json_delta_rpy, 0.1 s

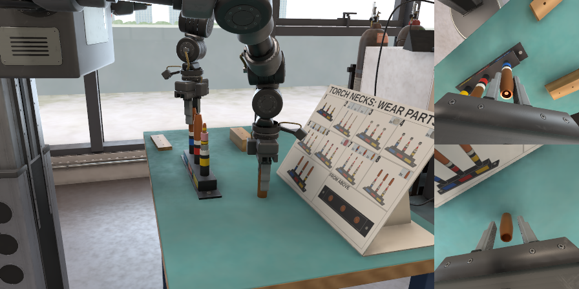R 538 -92 42, 0 0 -100, -6 -100 0, 46. L 359 150 146, 0 0 -100, 61 79 0, 25. Base. Camera 360 -921 414, 7 95 -31, 100 -7 1

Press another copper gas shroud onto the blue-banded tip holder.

{"left": {"grip": 0.12}}
